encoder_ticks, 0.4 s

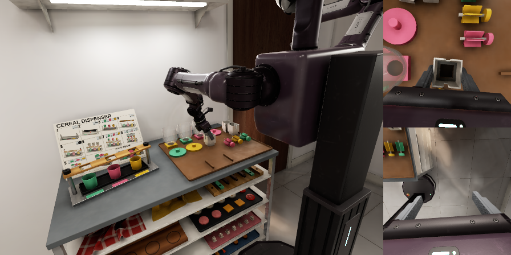R joints 7 144 -8 103 -78 52 97, 361 -470 1210, 0 0 -100, 7 -100 0, 110. L joints 94 18 -124 68 -38 30 -122, 582 34 865, -3 -42 -91, -100 7 0, 55. Torso joints 745. Base. Camera -354 597 1355, 84 -40 -36, -46 -89 -8
2132,3682,1961,3214,1163,2641,3154,110,3118,2248,636,2827,1611,2388,661,55,745,0,0,2048

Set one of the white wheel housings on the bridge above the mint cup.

2134,3682,1961,3216,1162,2641,3154,110,3175,2289,659,2890,1573,2382,697,49,745,0,0,2048
